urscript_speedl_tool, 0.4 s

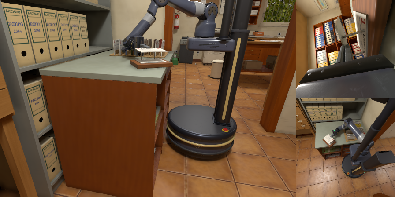R -4 101 998, 54 6 -84, -3 100 5, 3. Base. Camera 968, 1 38 93, 100 -1 0

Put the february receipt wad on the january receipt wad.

speedl(in_tool([0.000, 0.068, 0.004, -0.18, 0.00, 0.04]), a=5)
rq_move(255)
set_base([0.000, 0.000, 0.000])
